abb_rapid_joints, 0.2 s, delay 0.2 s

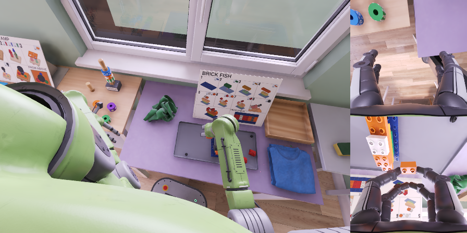R joints -24 -30 54 71 27 -92 -59, 449 -33 123, 29 12 -95, -35 94 1, 25, tips 18 -20 146, 18 21 147, -18 6 142, -18 -5 142. L joints 58 -48 76 76 48 -131 80, 234 445 197, 0 0 -100, 0 -100 0, 126, tips 18 74 147, 18 -74 147, -18 -74 147, -18 74 147. Torso joints 827. Base. Camera 91 24 895, 43 16 -89, 35 -94 0
T_ROB_R: MoveAbsJ [-24.3,-29.9,54.0,71.3,27.0,-92.2,-58.6], vmax, fine, tool0;
T_ROB_R: g_MoveTo 25.3;
T_ROB_R: Set_thumb [18.1,-20.3,146.2];
T_ROB_R: Set_index [18.4,20.9,146.6];
T_ROB_R: Set_middle [-18.4,6.1,141.8];
T_ROB_R: Set_ring [-18.4,-4.7,141.7];
T_ROB_L: MoveAbsJ [58.2,-47.9,75.9,76.0,47.8,-131.2,79.6], vmax, fine, tool0;
T_ROB_L: g_MoveTo 126.1;
T_ROB_L: Set_thumb [18.5,74.0,146.6];
T_ROB_L: Set_index [18.4,-74.1,146.5];
T_ROB_L: Set_middle [-18.4,-74.1,146.5];
T_ROB_L: Set_ring [-18.4,74.1,146.5];
Set_torso [827.3];
Set_base [0.0,0.0,0.0];

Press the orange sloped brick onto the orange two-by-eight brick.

T_ROB_R: MoveAbsJ [-15.0,-23.9,51.9,66.5,27.4,-91.1,-63.1], vmax, fine, tool0;
T_ROB_R: g_MoveTo 10.3;
T_ROB_R: Set_thumb [18.1,-0.3,138.2];
T_ROB_R: Set_index [18.4,-8.1,133.6];
T_ROB_R: Set_middle [-18.4,-5.9,135.8];
T_ROB_R: Set_ring [-18.4,7.3,135.0];
Set_base [-0.1,-0.2,0.0];
